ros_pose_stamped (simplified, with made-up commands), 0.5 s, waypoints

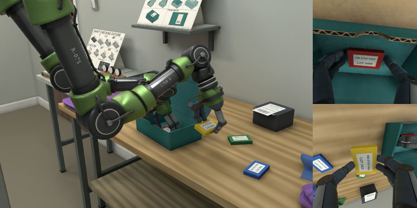R 559 -240 127, 20 24 -95, -5 97 24, 47, tips 0 -32 145, 12 33 146, -12 33 146. L 559 -3 22, 21 0 -98, 1 100 0, 95, tips 0 56 145, 12 -57 146, -12 -54 147. Base. Camera -139 -955 575, 53 77 -35, 82 -58 -4
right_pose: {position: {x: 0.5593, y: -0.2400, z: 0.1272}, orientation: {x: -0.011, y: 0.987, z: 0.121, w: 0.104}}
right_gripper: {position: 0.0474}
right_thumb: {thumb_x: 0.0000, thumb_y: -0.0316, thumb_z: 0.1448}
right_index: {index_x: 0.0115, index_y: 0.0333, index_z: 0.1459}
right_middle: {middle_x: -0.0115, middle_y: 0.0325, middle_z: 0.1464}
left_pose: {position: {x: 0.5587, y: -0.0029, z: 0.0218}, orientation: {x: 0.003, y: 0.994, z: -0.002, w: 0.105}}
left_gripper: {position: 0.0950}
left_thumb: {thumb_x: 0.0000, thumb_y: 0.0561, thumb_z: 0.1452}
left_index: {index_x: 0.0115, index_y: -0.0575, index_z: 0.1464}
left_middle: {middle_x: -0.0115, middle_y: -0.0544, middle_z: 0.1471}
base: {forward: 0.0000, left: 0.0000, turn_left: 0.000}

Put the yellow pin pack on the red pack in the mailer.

right_pose: {position: {x: 0.5592, y: -0.2400, z: 0.1278}, orientation: {x: -0.011, y: 0.987, z: 0.121, w: 0.104}}
right_gripper: {position: 0.0328}
right_thumb: {thumb_x: 0.0000, thumb_y: -0.0217, thumb_z: 0.1428}
right_index: {index_x: 0.0115, index_y: 0.0279, index_z: 0.1454}
right_middle: {middle_x: -0.0115, middle_y: 0.0219, middle_z: 0.1445}
left_pose: {position: {x: 0.5590, y: -0.0029, z: 0.0624}, orientation: {x: 0.007, y: 0.993, z: -0.052, w: 0.104}}
left_gripper: {position: 0.0958}
left_thumb: {thumb_x: 0.0000, thumb_y: 0.0565, thumb_z: 0.1452}
left_index: {index_x: 0.0115, index_y: -0.0565, index_z: 0.1465}
left_middle: {middle_x: -0.0115, middle_y: -0.0549, middle_z: 0.1470}
base: {forward: -0.0001, left: 0.0000, turn_left: 0.000}
